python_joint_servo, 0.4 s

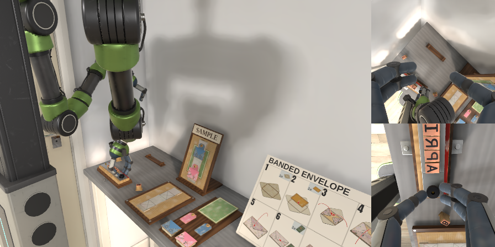R joints -50 24 53 32 -101 53, 338 180 52, 0 1 -100, 100 -6 0, 21, tips 0 -19 145, 12 19 147, -12 19 146. L joints 17 1 129 43 -96 114, 508 265 335, 34 4 -94, 47 -87 14, 51, tips 0 34 131, 12 -33 133, -12 -33 133. Torso joints 782. Base. Camera -319 -789 727, 70 62 -36, 66 -75 0
right.servo_j([-0.879, 0.418, 0.918, 0.556, -1.755, 0.918])
right.gripper.move(0.021)
right.move_thumb(0.000, -0.019, 0.145)
right.move_index(0.012, 0.019, 0.147)
right.move_middle(-0.012, 0.019, 0.146)
left.servo_j([0.294, 0.013, 2.254, 0.742, -1.676, 1.991])
left.gripper.move(0.051)
left.move_thumb(0.000, 0.034, 0.131)
left.move_index(0.012, -0.033, 0.133)
left.move_middle(-0.012, -0.033, 0.133)
torso.move(0.782)
base.move(0.000, 0.000, 0.000)

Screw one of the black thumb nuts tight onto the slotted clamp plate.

right.servo_j([-0.994, 0.570, 0.666, 0.039, -1.935, 0.062])
right.move_middle(-0.012, 0.019, 0.147)
left.gripper.move(0.050)
